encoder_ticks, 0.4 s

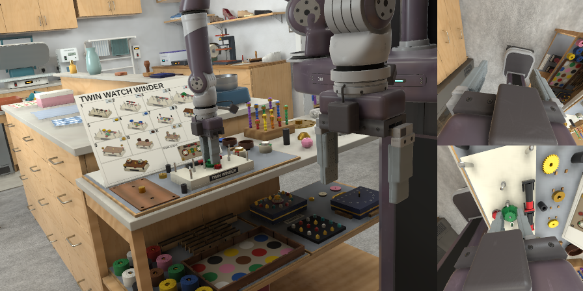R joints 59 44 31 106 1 0 -58, 219 -450 64, 0 0 -100, -3 -100 0, 31. L joints -2 19 34 102 0 25 2, 406 174 195, 0 0 -100, 0 -100 0, 94. Torso joints 791. Base. Camera 842 469 401, -56 -79 -26, -79 60 -10
2716,2545,2395,3256,2062,2044,1388,31,2023,2268,2438,3207,2048,2328,2073,94,791,0,0,2048

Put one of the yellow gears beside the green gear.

2783,2494,2363,3278,2031,2100,1353,39,2022,2267,2438,3208,2048,2327,2074,94,791,0,0,2048
